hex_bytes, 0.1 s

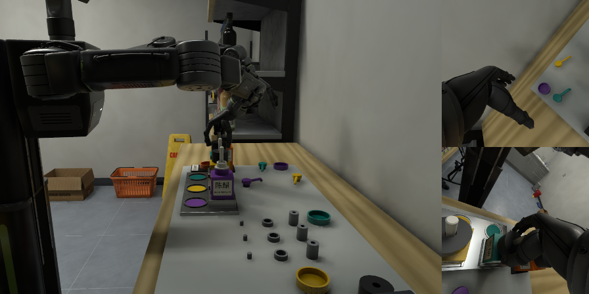R -6 223 955, 0 100 0, -90 0 44, 54, tips 13 6 104, 20 72 105, 5 73 106, -8 34 55, -18 32 50. L 145 125 1131, 1 100 0, -98 1 19, 81, tips 13 10 103, 18 -89 104, 3 -90 105, -11 -90 102, -24 -88 86. Base. Camera 1217, 0 24 97, 100 0 0

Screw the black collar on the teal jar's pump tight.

7FB8038017F07FB7FA518800800800800800800800800800800800800800800800800800800800800800000800800800800800800800800800800800800800800800800800800
